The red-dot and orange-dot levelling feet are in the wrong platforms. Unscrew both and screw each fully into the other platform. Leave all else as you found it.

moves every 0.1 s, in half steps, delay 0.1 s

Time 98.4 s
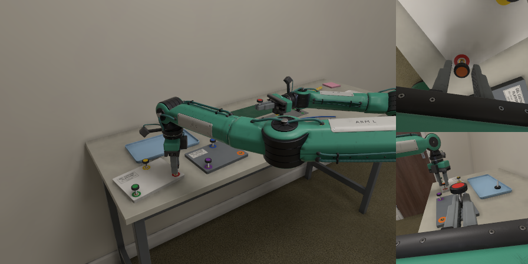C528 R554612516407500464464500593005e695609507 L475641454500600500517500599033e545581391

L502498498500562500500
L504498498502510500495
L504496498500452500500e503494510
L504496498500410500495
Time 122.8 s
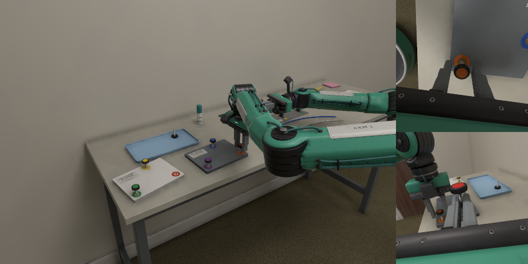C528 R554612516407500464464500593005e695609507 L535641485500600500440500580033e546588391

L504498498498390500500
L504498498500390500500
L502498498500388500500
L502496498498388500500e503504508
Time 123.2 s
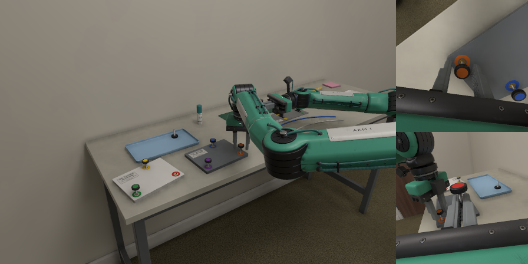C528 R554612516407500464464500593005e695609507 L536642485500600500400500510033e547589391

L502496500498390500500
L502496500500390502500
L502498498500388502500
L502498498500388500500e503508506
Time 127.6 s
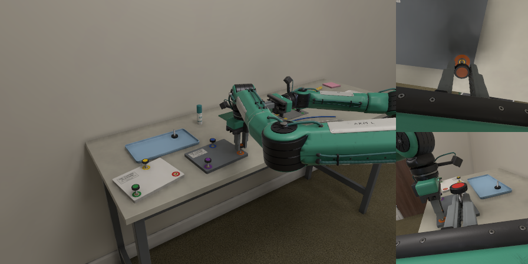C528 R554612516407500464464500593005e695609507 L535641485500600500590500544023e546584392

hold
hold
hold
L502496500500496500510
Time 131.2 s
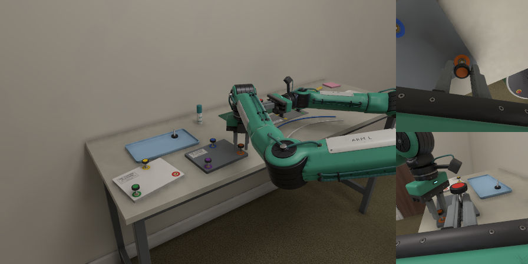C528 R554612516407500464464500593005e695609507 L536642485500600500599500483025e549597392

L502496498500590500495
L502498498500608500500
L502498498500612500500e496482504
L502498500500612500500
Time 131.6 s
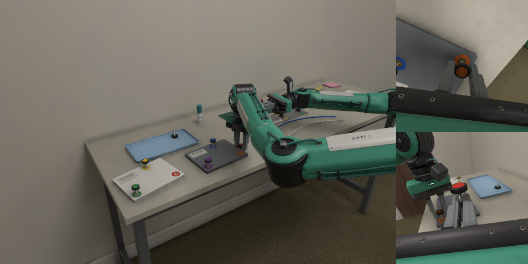C528 R554612516407500464464500593005e695609507 L536641485500600500568500427024e548596392

L502498500500612500495
L502498500500612500500
L502498498502612500500
L502498498502612500500e498490502
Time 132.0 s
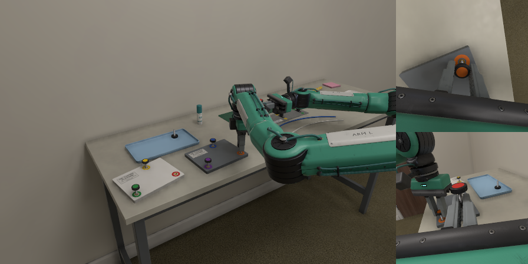C528 R554612516407500464464500593005e695609507 L536641485500600500490500400023e548593392

L502498498500610500500
L502498498500612500500
L502498498500612500500
L502498498500612500500e499492506
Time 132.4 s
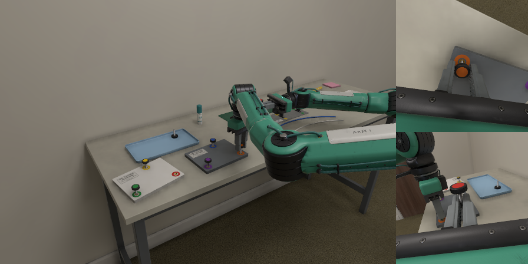C528 R554612516407500464464500593005e695609507 L536641485500600500420500440023e547591392

L502498500500610500500
L502498500502612500500
L502498500502612500500e499492506
L502498498500612500500
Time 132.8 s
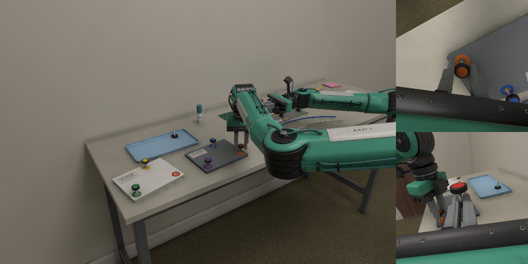C528 R554612516407500464464500593005e695609507 L536641485500600500402500519023e547590392

L502498498500612500500
L502498498500612500500
L502498500500612500500e499490506
L502498500500612500500
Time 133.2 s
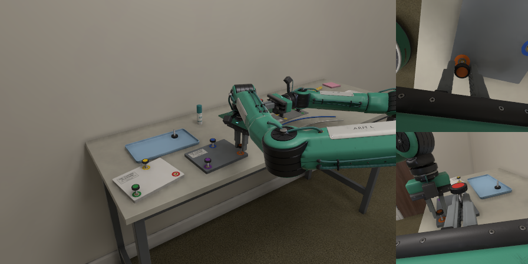C528 R554612516407500464464500593005e695609507 L536642485500600500448500586023e546588391

L502498500500612500500
L504498500502612500500
L504498498502612500500e500492504
L504498498500610500500
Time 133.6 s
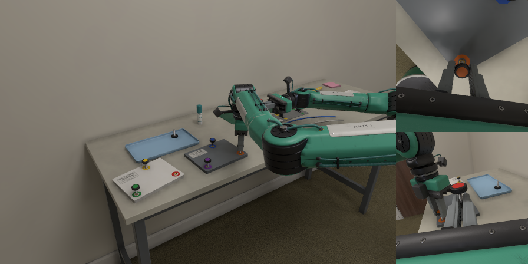C528 R554612516407500464464500593005e695609507 L535642485500600500529500596023e546586391

L504498500500612500500
L502498500502612500500
L502498500502604500500
L502498498500564500500
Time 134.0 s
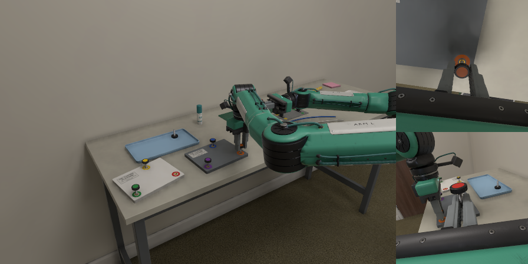C528 R554612516407500464464500593005e695609507 L536642485500600500590500543023e546585391

L502498500500522500500
hold
hold
L502498500500496500510
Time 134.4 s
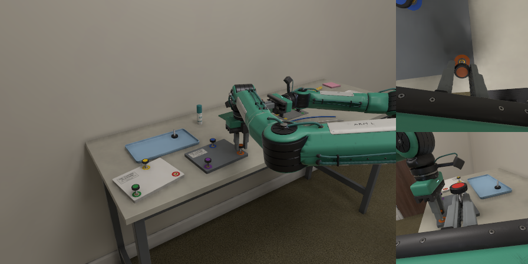C528 R554612516407500464464500593005e695609507 L536642485500600500597500525023e546585392

L502498500500486500500e501498506
L502496500500448500500
L502496498500410500500
L504498498500392500500e502504504
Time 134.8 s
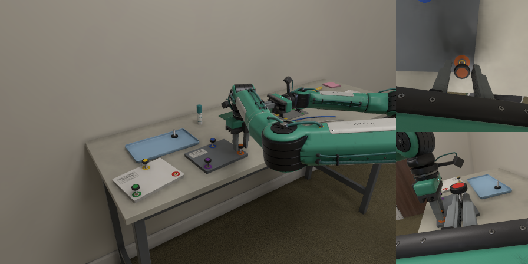C528 R554612516407500464464500593005e695609507 L535641485500600500587500550033e546585392

L502498498500388500500
L502496498500388500500
L502498498500388500500
L502496500500390500500
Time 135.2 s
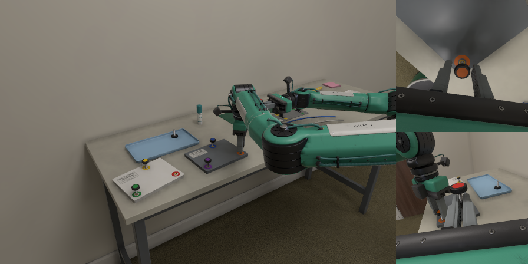C528 R554612516407500464464500593005e695609507 L535642485500600500521500598033e546586391

L504496500498388500500e503502508
L504498498498388500500
L502498498500388500500
L502498498500388500500
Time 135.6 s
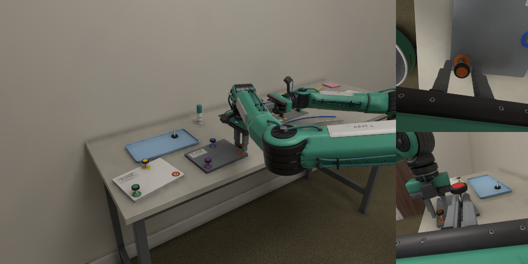C528 R554612516407500464464500593005e695609507 L536642485500600500434500575033e546588391

L502496500498388500500
L504498500498390500500e503504510
L504498498500390500500
L502496498500388500500
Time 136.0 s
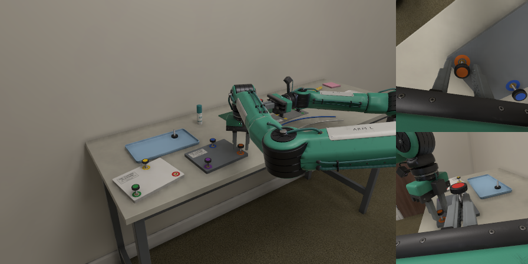C528 R554612516407500464464500593005e695609507 L536642485500600500400500501033e546589391

L502498498500388500500
L502498500498388500500
L502498498498388500500e503504508
L502498498500388500500
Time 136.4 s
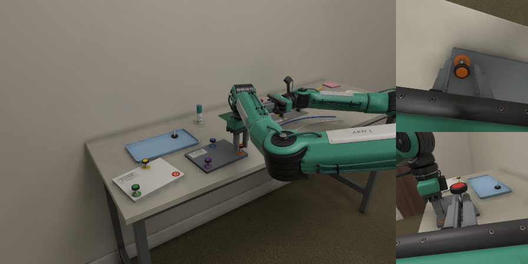C528 R554612516407500464464500593005e695609507 L536642485500600500432500426033e547591392

L502496498500388500500
L504496498500390500500
L502496500500388502500
L502498500500388500500e503508506
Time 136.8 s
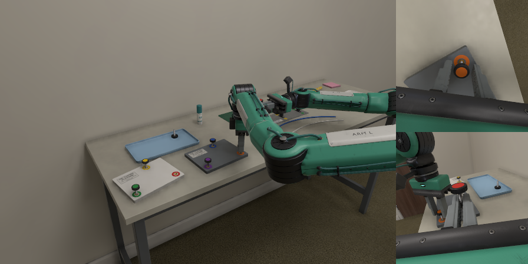C528 R554612516407500464464500593005e695609507 L536642485500600500509500400033e548593392

L502498500500388500500
L502496498500390500500
L504498498500390500500
L504498498500388500500
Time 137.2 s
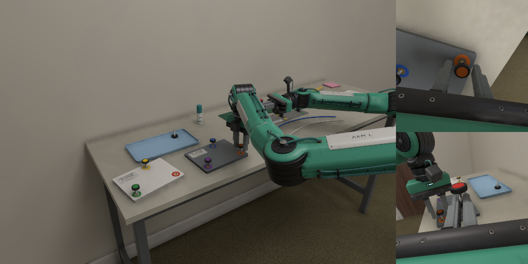C528 R554612516407500464464500593005e695609507 L535641485500600500573500432033e548595392

L502498500500396500495e505510509
L502498500500438500500
L502496498500492500495
L502496498500548502500
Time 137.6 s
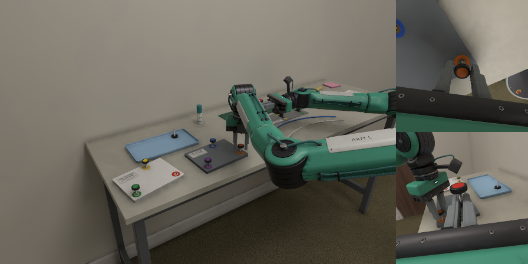C528 R554612516407500464464500593005e695609507 L536642485500600500599500483024e549597392

L502496498500590502495
L502496498500608500500e497486506
L502496498500612500495
L502496500500612500500
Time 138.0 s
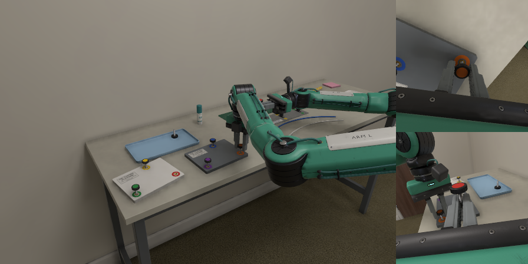C528 R554612516407500464464500593005e695609507 L535642485500600500568500426023e548595392

L504496500500612500500
L504498500502612500500e497488506
L504498498502612500500
L502496498500612500500
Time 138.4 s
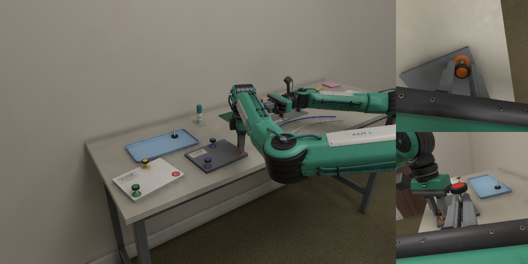C528 R554612516407500464464500593005e695609507 L536642485500600500480500402023e547592392

L502496498500612500500
L502496500502610500500e498488504
L502498500502612500500
L502498500500612500500
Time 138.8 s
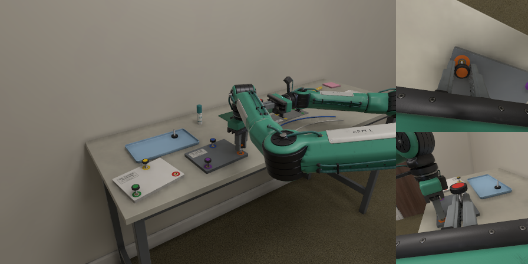C528 R554612516407500464464500593005e695609507 L536642485500600500420500440023e547591392

L502498498500610500500
L502498498502612500500
L502496498500612500500e500490504
L502496498500612500500
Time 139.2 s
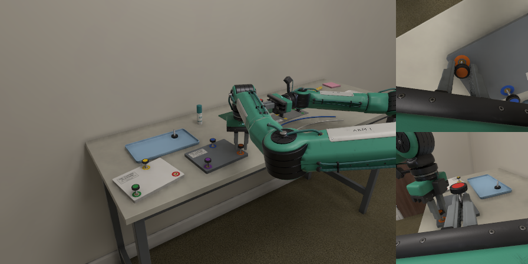C528 R554612516407500464464500593005e695609507 L535642485500600500402500520023e547590392

L504498500500610500500
L504498500500612500500
L504498500500612500500e499490506
L502498498502612500500
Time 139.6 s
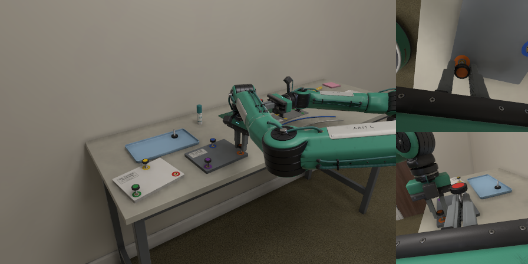C528 R554612516407500464464500593005e695609507 L535642485500600500449500586023e546588392

L502496498502612500500
L502496498500610500500
L504498500500612500500e501494506
L504498500502612500500
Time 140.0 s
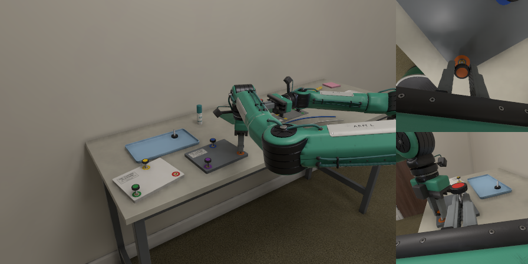C528 R554612516407500464464500593005e695609507 L535642485500600500529500596023e546586392

L502498500502612500500
L502498500500612500500
L502496500502602500500e499492506
L502496500502566500500
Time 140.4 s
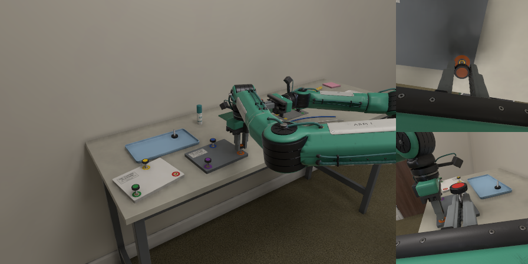C528 R554612516407500464464500593005e695609507 L536642485500600500590500543023e546585392

L502496498
hold
hold
hold
L502496498500496500510
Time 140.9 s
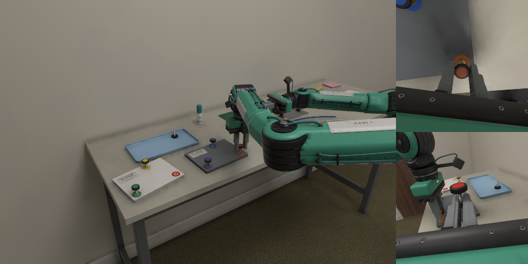C528 R554612516407500464464500593005e695609507 L535642485500600500597500525023e546584391

L502496498500486500500
L504498498500448500500
L504498498500410500500
L502498500500392500500
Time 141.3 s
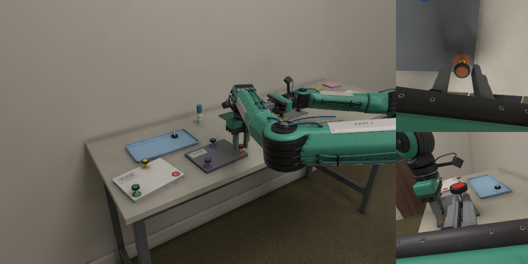C528 R554612516407500464464500593005e695609507 L536642485500600500587500550033e546584391

L502498500500388500500e503506510
L502498500500388500500
L502498498500388500500
L504498498500388500500e501504506
